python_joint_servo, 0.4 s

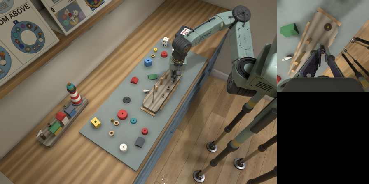R joints 68 107 -78 137 109 -86 129, 545 17 86, 0 -1 -100, -87 -50 0, 9. Torso joints 619. Base. Camera 320 730 977, 32 -48 -82, -84 -54 -1
arm.servo_j([1.192, 1.860, -1.368, 2.383, 1.909, -1.503, 2.256])
arm.gripper.move(0.009)
torso.move(0.619)
base.move(0.000, 0.000, 0.000)

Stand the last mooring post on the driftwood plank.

arm.servo_j([1.187, 1.850, -1.392, 2.391, 1.886, -1.492, 2.264])
arm.gripper.move(0.000)
